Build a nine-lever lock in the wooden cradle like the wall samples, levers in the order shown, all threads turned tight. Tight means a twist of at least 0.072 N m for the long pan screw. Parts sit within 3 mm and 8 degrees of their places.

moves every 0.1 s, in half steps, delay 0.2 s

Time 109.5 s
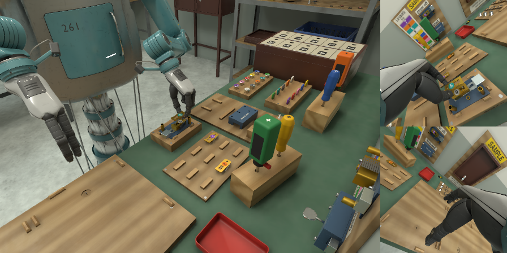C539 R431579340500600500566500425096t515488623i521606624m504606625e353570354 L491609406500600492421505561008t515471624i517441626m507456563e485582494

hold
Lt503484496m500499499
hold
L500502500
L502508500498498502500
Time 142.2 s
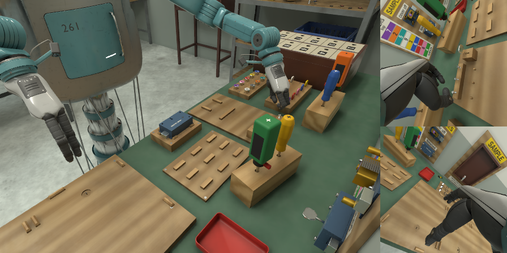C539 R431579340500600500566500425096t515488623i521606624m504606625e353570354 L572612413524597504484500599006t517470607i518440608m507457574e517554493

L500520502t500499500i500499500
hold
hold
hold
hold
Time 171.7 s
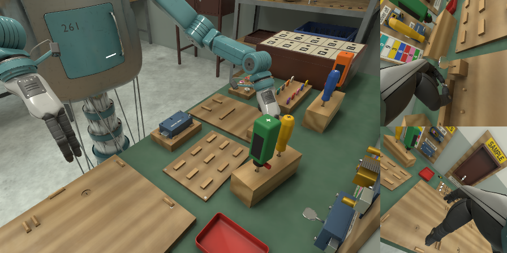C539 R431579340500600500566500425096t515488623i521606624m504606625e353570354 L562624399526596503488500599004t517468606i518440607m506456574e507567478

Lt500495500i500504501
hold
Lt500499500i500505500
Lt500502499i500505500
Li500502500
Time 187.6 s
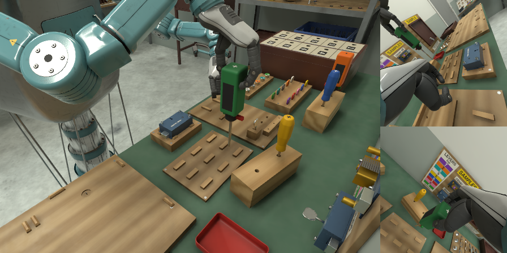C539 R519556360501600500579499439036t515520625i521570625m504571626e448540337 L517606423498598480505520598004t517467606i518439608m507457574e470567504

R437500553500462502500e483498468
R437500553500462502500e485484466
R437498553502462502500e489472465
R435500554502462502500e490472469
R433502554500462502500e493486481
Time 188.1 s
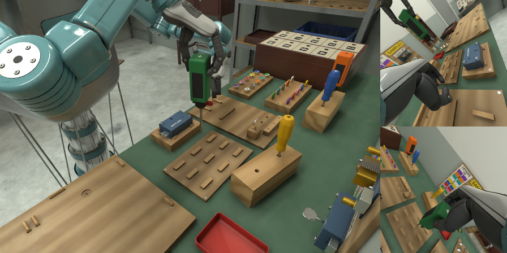C539 R503556374501600499595499469036t515520625i521570625m504571626e443538327 L517606423499598480505520598004t517467606i518439608m507457574e470566504

R431502558500462502500e497500496
R426506563500462502500e500504502
R422508565502464502500e504488501
R429512558502470502500e507490505
R442516546500478502500e508502513
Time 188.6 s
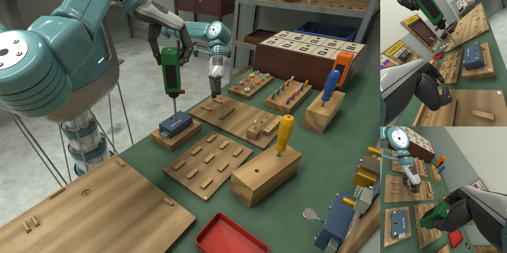C539 R484557390501600499600499503036t515520625i521570625m504571626e441535323 L517606423499598480505520598004t517467606i518439608m507457574e470566504

R464522529500488502500e504514512
R486524514500494502500e498512502
R497514505e496510499
R500504500e498504498
hold
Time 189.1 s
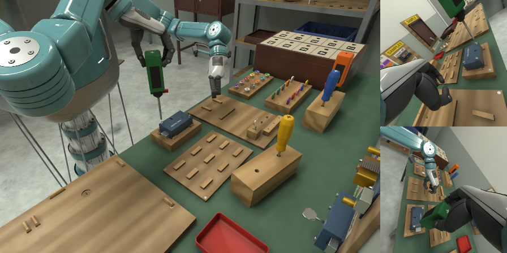C539 R474562399500600500598500517036t515520625i521570625m504571626e442536325 L517606423498598480505520598004t517467606i518439608m507457574e470567504

hold
hold
hold
R502504500
R504508499
R502510500
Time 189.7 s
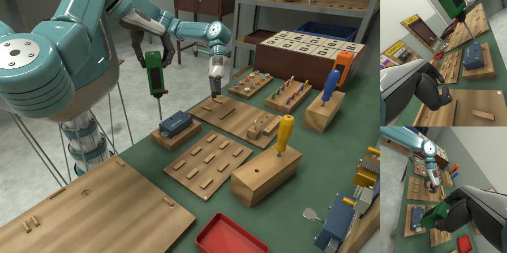C539 R474562398500600500598500517036t515520625i521570625m504571626e442537324 L517606423499598480505520598004t517467606i518439608m507457574e470566504

R502506500
R500502502
hold
hold
hold
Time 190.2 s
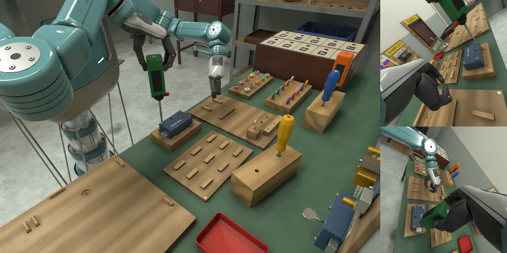C539 R474565398500600500598500517036t515520625i521570625m504571626e442538324 L517606423499598480505520598004t517467606i518439608m507457574e470566504

R500502500
R500506500
R500508498
R500510498
R500512500500500500500
hold
R498512498
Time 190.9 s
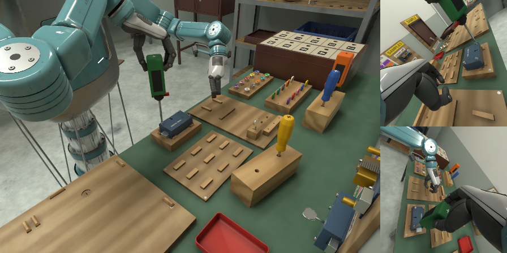C539 R475565399500600500598500517036t515520625i521570625m504571626e441538324 L517606423499598480505520598004t517467606i518439608m507457574e470566504

hold
R500512498
hold
hold
hold
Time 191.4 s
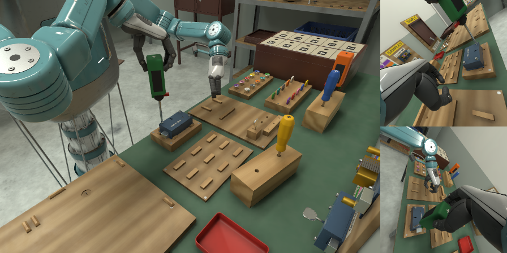C539 R475565399500600500598500517036t515520624i521570625m504571626e441538324 L517606423499598480505520598004t517467606i518439608m507457574e470566504

hold
hold
hold
hold
hold
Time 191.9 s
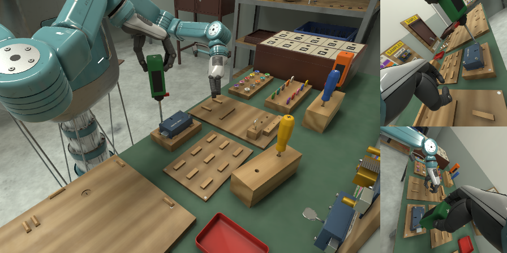C539 R475565399500600500598500517036t515520624i521570625m504571626e441538324 L517606423499598480505520598004t517467606i518439608m507457574e470566504

hold
hold
hold
hold
hold
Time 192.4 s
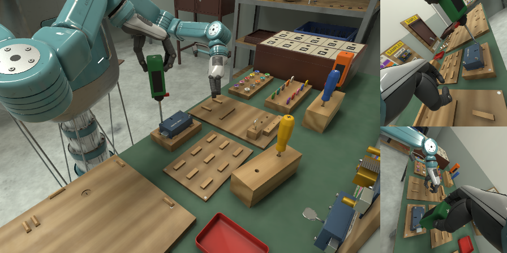C539 R475565399500600500598500517036t515520624i521570625m504571626e441538324 L517606423499598480505520598004t517467606i518439608m507457574e470566504

hold
hold
hold
hold
hold
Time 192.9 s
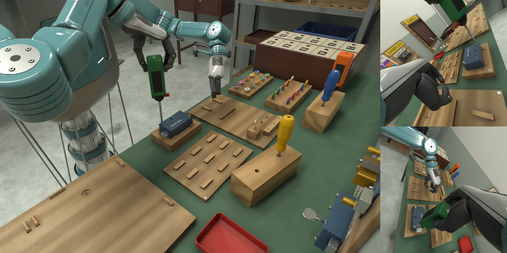C539 R475565399500600500598500517036t515520624i521570625m504571626e441538324 L517606423499598480505520598004t517467606i518439608m507457574e470566504

hold
hold
hold
hold
hold
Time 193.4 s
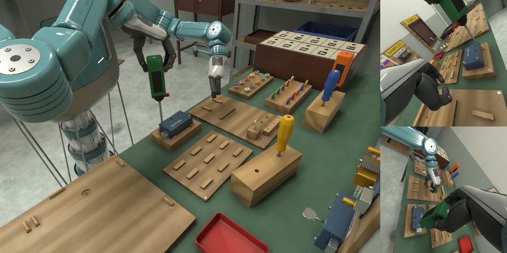C539 R474565399500600500598500517036t515520624i521570625m504571626e441538324 L517606423499598480505520598004t517467606i518439608m507457574e470566504

hold
hold
hold
Rt502535488m501486495
hold
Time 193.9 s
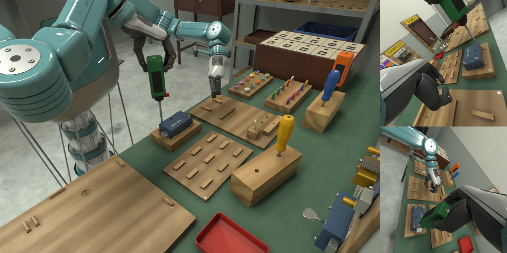C539 R474565399500600500598500517036t515520624i521570625m504571626e441538324 L517606423499598480505520598004t517467606i518439608m507457574e470566504

hold
R500508500
hold
Rt506536488
hold
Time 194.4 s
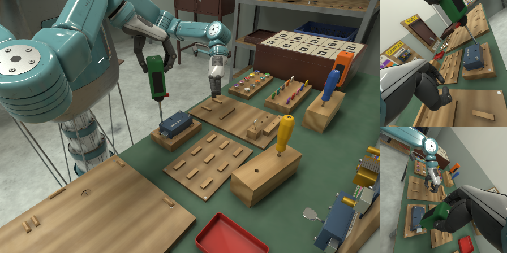C539 R475566399500600500598500518036t512520624i521569625m505571626e441539324 L517606423499598480505520598004t517467606i518439608m507457574e470566504

hold
hold
hold
Rt512537488i498479493
Rt517537488
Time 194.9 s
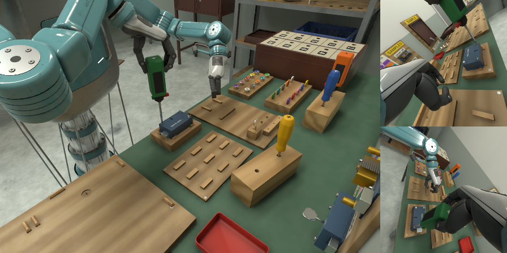C539 R474566399500600500598500518036t507519624i522568625m505572626e441539324 L517606423499598480505520598004t517467606i518439608m507457574e470566504

Rt520538488i498482494
Rt523538488i499483494m499484494
Rt524538487
Rt525539487
R501508496
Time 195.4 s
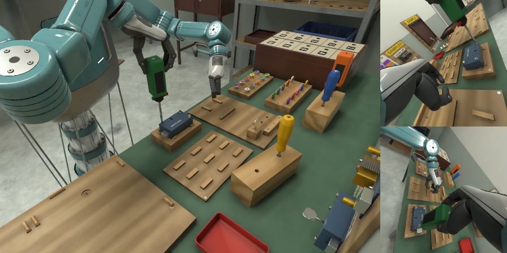C539 R474566399501600501598499520035t503519623i521566625m506572625e441539324 L517606423499598480505520598004t517467606i518439608m507457574e470566504

Rt526539487
hold
Rt527540486m498484495
hold
R500510498
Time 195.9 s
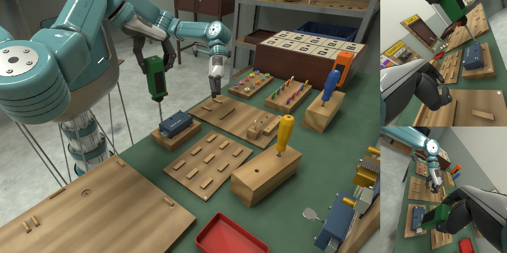C539 R474566399500600500598499520035t505518624i522566625m506572625e441539324 L517606423499598480505520598004t517467606i518439608m507457574e470566504

hold
hold
R500506498500498500500
R500502498500488500500
R502500498500482502500
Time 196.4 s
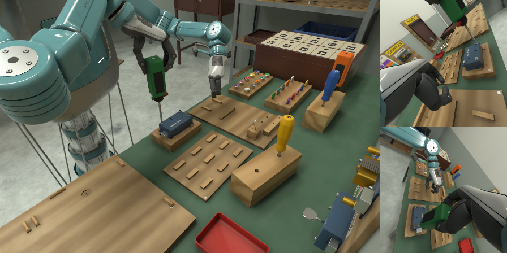C539 R474566399500600500598499521036t507518624i522566625m505572625e441539324 L517606423499598480505520598004t517467606i518439608m507457574e470566504

R502498500500480502500
R500496502500482500500t521540486i498480493m499486495
R500494502500482498500
R500492502500480500500
R500492502500480500500
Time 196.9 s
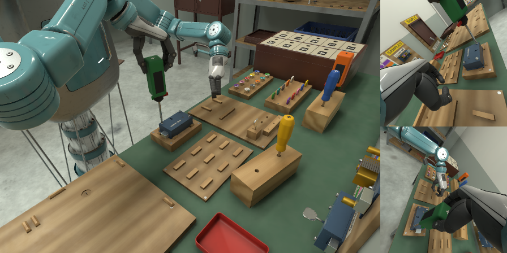C539 R474566398500600500591500541036t515518625i521568625m504570625e438538320 L517606423498598480505520598004t517467606i518439608m507457574e470566504

R500492502500480500500
R500492502500480500500t512538486m500488496
R500492500502480500500
R500494500502480500500t507537486i500477492
R498494500500478500500t504537487m501490496
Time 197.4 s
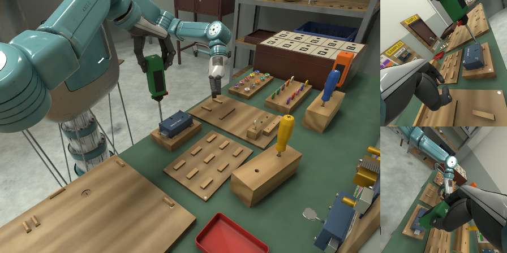C539 R474565399500600500580501560035t524519625i520570625m503568625e436537317 L517606423499598480505520598004t517467606i518439608m507457574e470566504

R498494500500478500500e497488492
R498494502500478500500t500536488
R498496500500478500500t497535488i501476492
R500496500500476500500
R500498500500478500500t494535488
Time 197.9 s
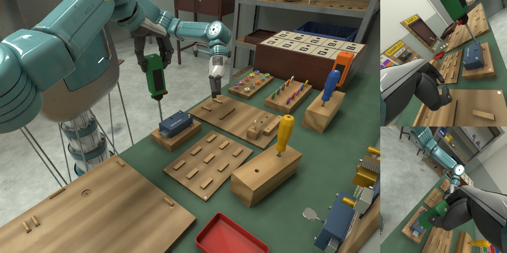C539 R474565399500600500566500575033t529521624i519570625m504567624e434536315 L517606423499598480505520598004t517467606i518439608m507457574e470566504

R500498500500486502500t493535488i500475492
hold
Rt493535488
hold
Rt493535488
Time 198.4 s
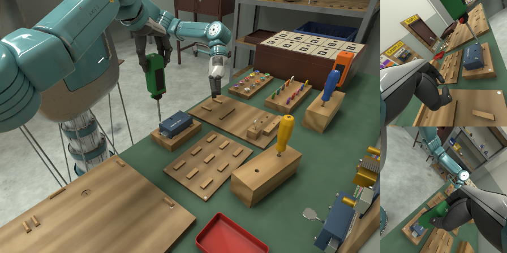C539 R474564399500600500555500583034t525521624i519571625m504568625e434535314 L517606423499598480505520598004t517467606i518439608m507457574e470566504

R501492504500504500500
R505480507500510500500t495535488
R512474512500520498500
R517480518500528498500
R517488522500532500500
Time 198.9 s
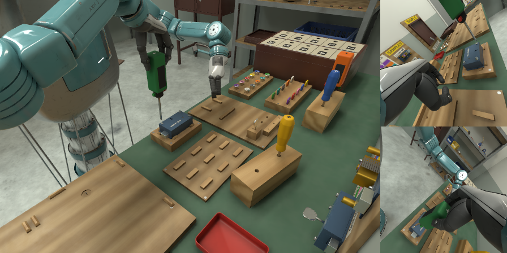C539 R475562400500600500560500580035t518520625i519571626m503570625e435534315 L517606423499598480505520598004t517467606i518439608m507457574e470566504

R519494522500534500500
R519496522500534498500t499535488i501476492m501486495
R517496520500534498500
R517496520500534500500
R517498520500532500500
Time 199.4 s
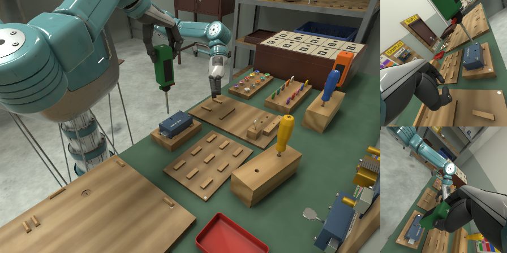C539 R480560405500600500580500559036t515520625i520570626m504571625e442533322 L517606423499598480505520598004t517467606i518439608m507457574e470566504

R517498520500532498500
R517498522500534498500
R519498524500534500500
R522500527500532500500t504535488
R519504524500526498500
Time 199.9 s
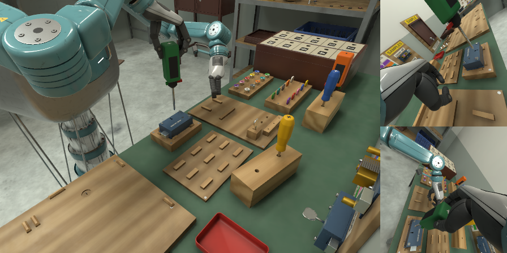C539 R485560411501600500595499532036t513520624i520570625m504571625e448532332 L517606423499598480505520598004t517467606i518439608m507457574e470566504

R510510515500514498500
R503512504
R500506500
Re502494498
hold
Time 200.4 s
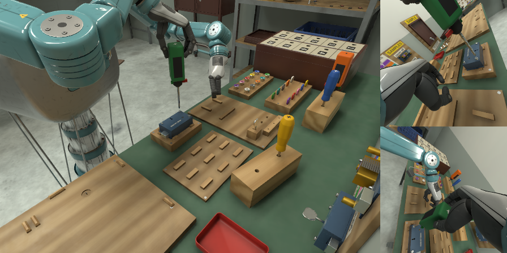C539 R488562414501600500599499517036t513520624i520570625m504571625e451533340 L517606423499598480505520598004t517467606i518439608m507457574e470566504

hold
R504502499
R508508497t505536488
R506510497
R502508500
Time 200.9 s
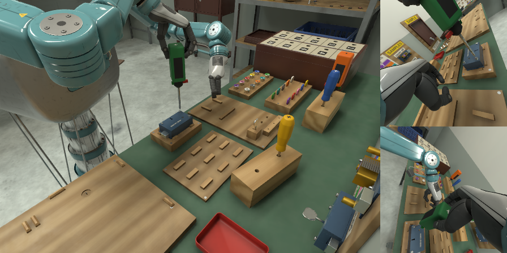C539 R488563414501600500598499518036t513520624i520570625m504571625e451532340 L517606423499598480505520598004t517467606i518439608m507457574e470567504

hold
hold
R500502500
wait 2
R500496500
R500492500
R500492500
